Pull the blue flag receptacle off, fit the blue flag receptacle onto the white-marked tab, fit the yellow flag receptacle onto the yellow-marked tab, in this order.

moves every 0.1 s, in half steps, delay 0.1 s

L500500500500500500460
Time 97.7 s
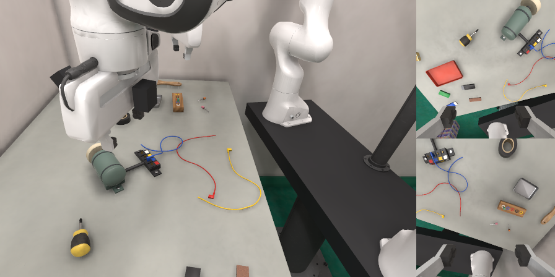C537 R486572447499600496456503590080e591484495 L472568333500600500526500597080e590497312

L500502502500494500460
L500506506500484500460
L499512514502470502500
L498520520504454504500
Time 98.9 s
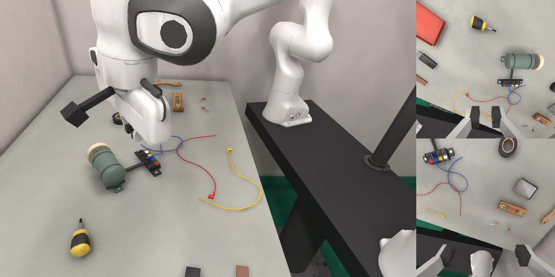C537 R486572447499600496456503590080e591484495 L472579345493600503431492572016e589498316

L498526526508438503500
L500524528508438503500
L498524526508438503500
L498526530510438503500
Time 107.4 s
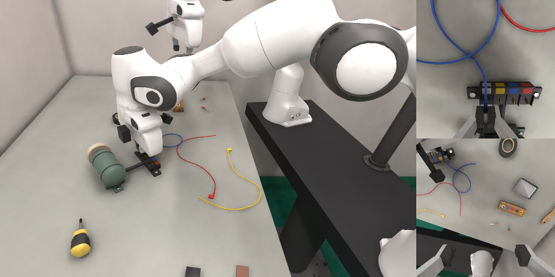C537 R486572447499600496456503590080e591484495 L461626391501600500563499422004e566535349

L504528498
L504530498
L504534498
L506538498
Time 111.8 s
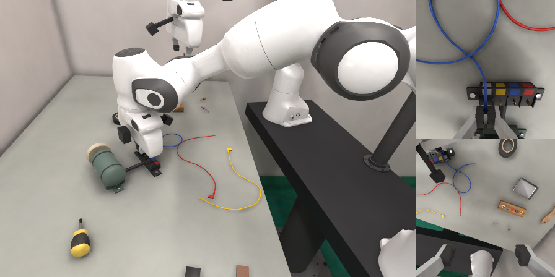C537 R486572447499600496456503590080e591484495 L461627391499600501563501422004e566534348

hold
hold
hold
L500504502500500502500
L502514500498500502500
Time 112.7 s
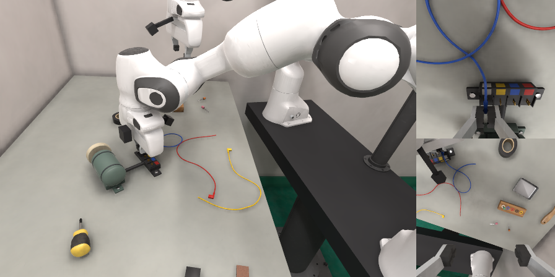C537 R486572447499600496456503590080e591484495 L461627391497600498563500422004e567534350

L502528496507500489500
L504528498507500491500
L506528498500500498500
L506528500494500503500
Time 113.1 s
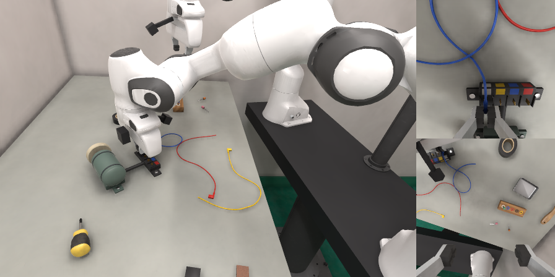C537 R486572447499600496456503590080e591484495 L461627390503600502562499422004e565536348

L506528500491500507500
L504528498494500505500
L502528498498500500500
L500528496503500492500
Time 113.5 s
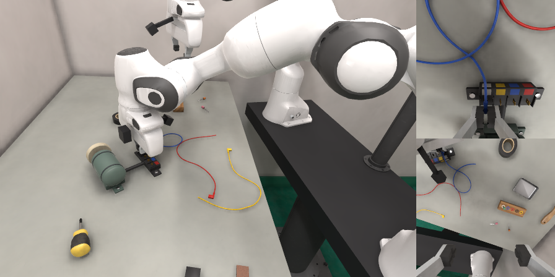C537 R486572447499600496456503590080e591484495 L461627391498600498563500422004e566534350

L502528496507500489500
L502528498507500491500
L504528498500500498500
L504528498494500503500
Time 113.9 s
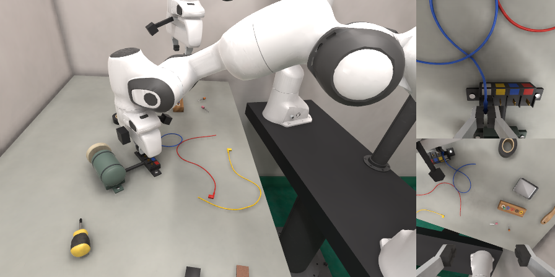C537 R486572447499600496456503590080e591484495 L461627390504600502563499422004e565536348

L504528500494500505500
L506528500498500504500
hold
hold
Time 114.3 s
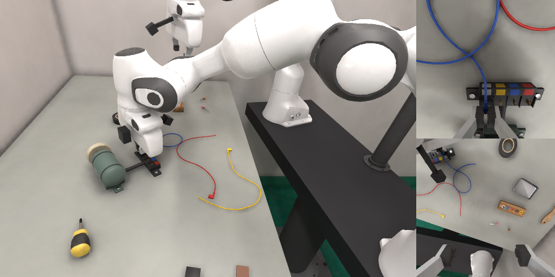C537 R486572447499600496456503590080e591484495 L461627391499600500563500422004e566534349

hold
L504530500
Le499514510
hold
hold
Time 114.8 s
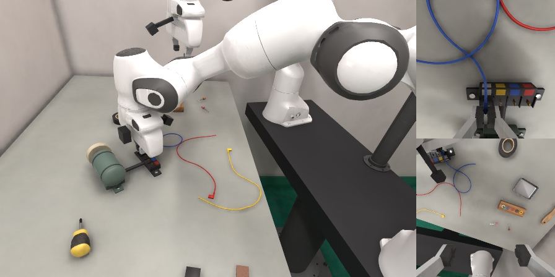C537 R486572447499600496456503590080e591484495 L461627391499600500563500422004e566534350

L504528500
L502512502500500502500
L498496504502500504500
L498492504
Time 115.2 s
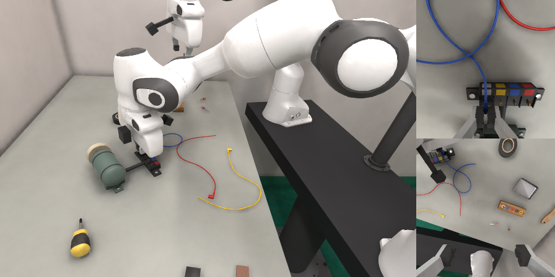C537 R486572447499600496456503590080e591484495 L461627391498600500563501422004e567534350

hold
hold
L500504502498500502500
L502514500496500502500
L504520500496500500500
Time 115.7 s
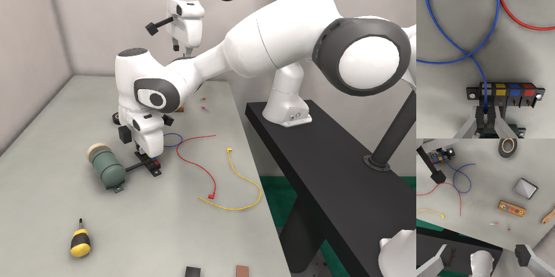C537 R486572447499600496456503590080e591484495 L461627391497600499563501422004e567534350

L504526498496500496500
L502526496501500492500
L500526496505500490500
L502526496507500491500
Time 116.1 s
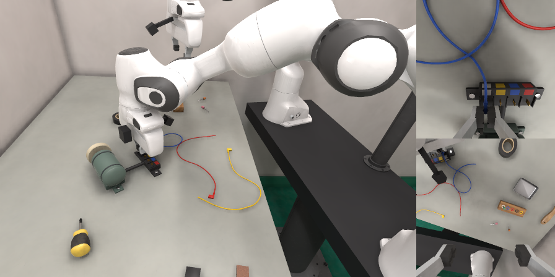C537 R486572447499600496456503590080e591484495 L461627391499600498563499422004e567535350

L502526498505500490500
L504526498500500496500
L504526498496500504500
L504526498494500505500
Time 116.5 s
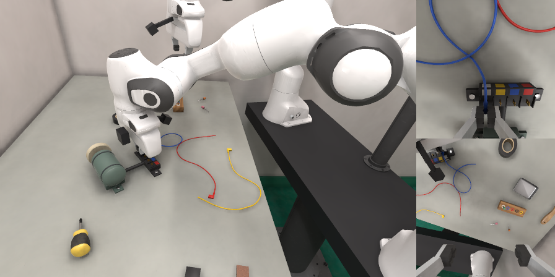C537 R486572447499600496456503590080e591484495 L461627390504600502563499422004e565536349

L504526500496500504500
L504528500498500502500
hold
hold
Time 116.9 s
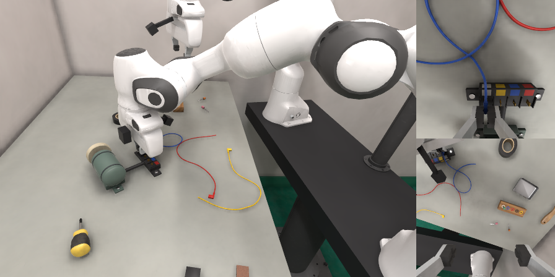C537 R486572447499600496456503590080e591484495 L461627391499600499563500422004e566535350

L504526500
L502510502500500502500
L498494502502500504500
L498490504
hold
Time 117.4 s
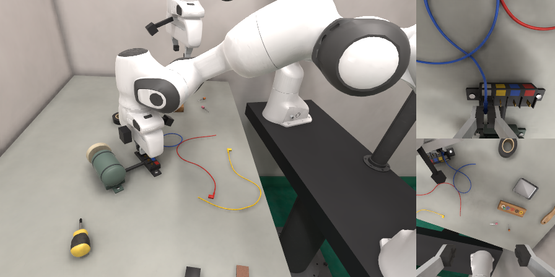C537 R486572447499600496456503590080e591484495 L461627391498600499563501422004e567534350

hold
L500502502498500500500
L502514500496500498500
L502520500496500498500
L502526498
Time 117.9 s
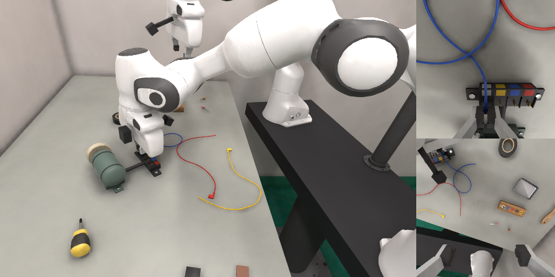C537 R486572447499600496456503590080e591484495 L461627391498600498563499422004e567534350

L502526496500500496500
L500526496505500492500
L502526496507500491500
L502526498507500491500
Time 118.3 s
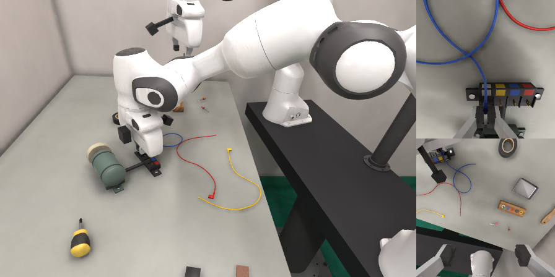C537 R486572447499600496456503590080e591484495 L461627390501600499563499422004e566535350

L504526498500500498500
L504526498494500503500
L504526498494500505500
L504526500496500502500
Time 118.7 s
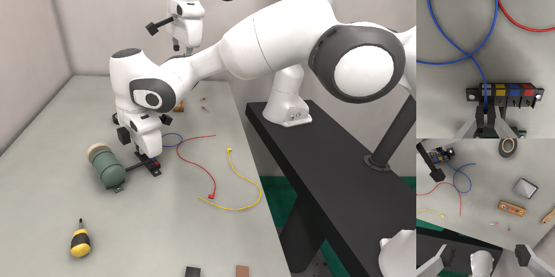C537 R486572447499600496456503590080e591484495 L461627390502600500563499422004e566536349

hold
hold
hold
L504524500
L502508502500500502500
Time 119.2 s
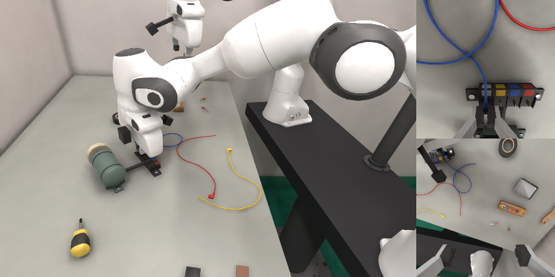C537 R486572447499600496456503590080e591484495 L461627391500600499563499422004e566535350

L498492502502500504500
L498490504
L498488504
hold
hold
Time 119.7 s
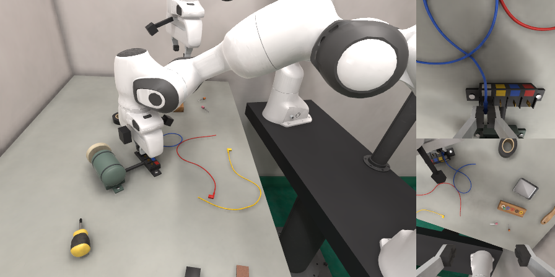C537 R486572447499600496456503590080e591484495 L461627390499600499563500422004e567534350

L500502502500500500500
L502514500498500500500
L502520500496500500500
L502526498
L502526496500500496500
L500526496505500492500
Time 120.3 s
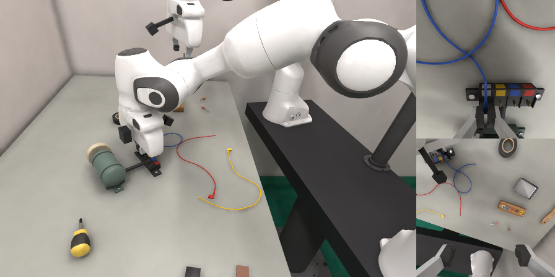C537 R486572447499600496456503590080e591484495 L461627391498600498563499422004e567535350

L502526496507500491500
L502526498505500490500
L504526498498500498500
L504526498496500504500
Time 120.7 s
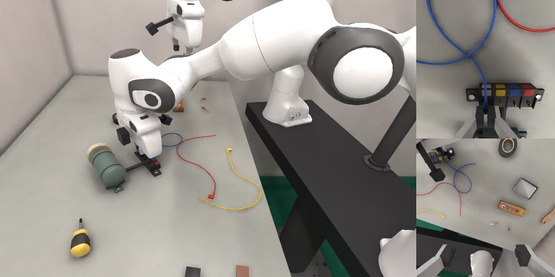C537 R486572447499600496456503590080e591484495 L461627390504600502563499422004e565537349

L504526498496500504500
L504526500496500502500
hold
hold
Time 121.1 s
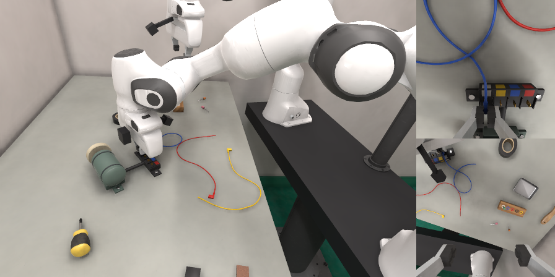C537 R486572447499600496456503590080e591484495 L461628391500600499563499422004e566535350

hold
L504522500
L502506502500500502500
L498492502502500504500
L498488504
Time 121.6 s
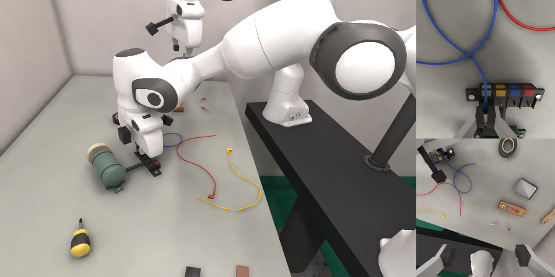C537 R486572447499600496456503590080e591484495 L461628391500600499563500422004e566535350

hold
hold
L500500500500500498500
L502514498500500496500
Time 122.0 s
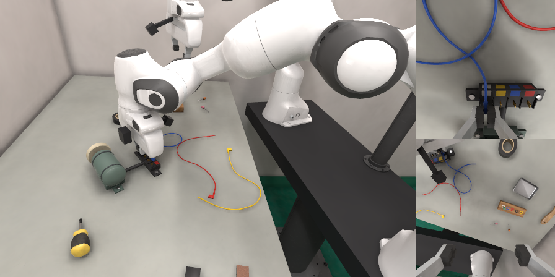C537 R486572447499600496456503590080e591484495 L461628391499600499563500422004e566534350

L502520498496500500500
L502524496492500505500
L500524496498500500500
L498526494505500490500
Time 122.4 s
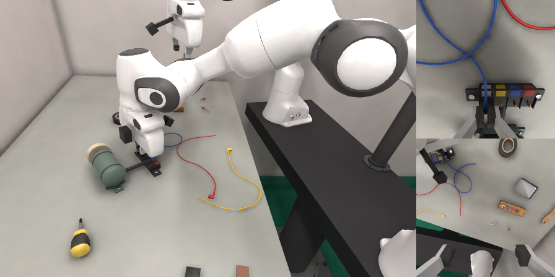C537 R486572447499600496456503590080e591484495 L461628391497600497563499422004e567535351

L500526494509500487500
L502526496507500489500
L504524498500500498500
L504524498493500507500
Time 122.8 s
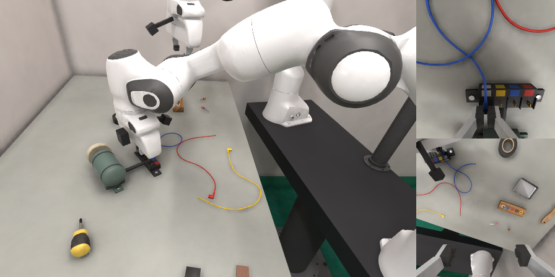C537 R486572447499600496456503590080e591484495 L461628390505600503562499422004e564537348

L504524498489500511500
L502524496489500507500
L500524496498500500500
L498524494505500490500
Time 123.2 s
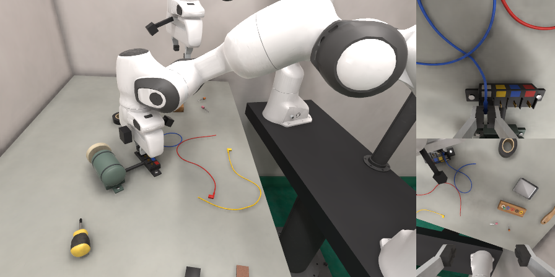C537 R486572447499600496456503590080e591484495 L461628391498600497563499422004e567535351

L500524494507500487500
L500524496507500489500
L502524498500500498500
L504524498494500505500
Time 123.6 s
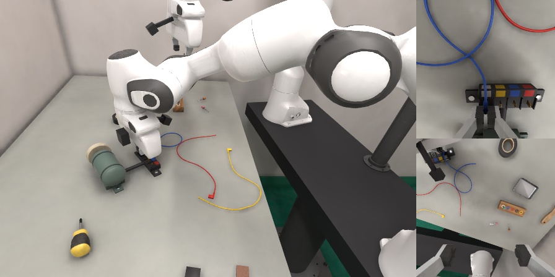C537 R486572447499600496456503590080e591484495 L461628390505600502562499422004e565537348

L504524498489500511500
L502524496491500509500
L502524496498500500500
L502524496503500492500
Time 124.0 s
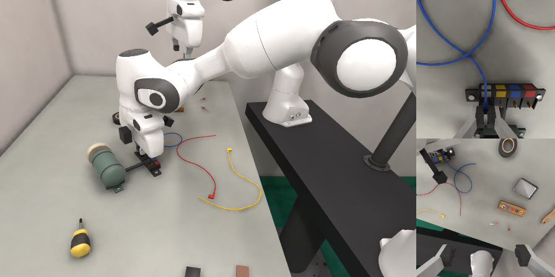C537 R486572447499600496456503590080e591484495 L461628391498600497562499422004e567535350

L502526496503500492500
L504528496
hold
L502524498
L500508500500500500500
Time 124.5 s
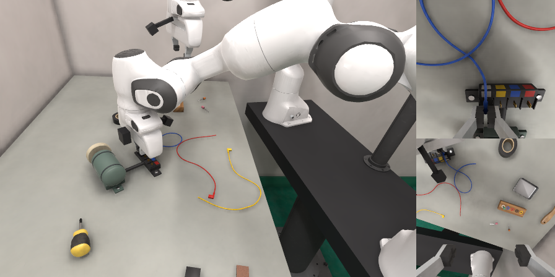C537 R486572447499600496456503590080e591484495 L461628390501600499562499422004e566536350

L496490500502500502500
L496486502
L496486502502500502500
hold
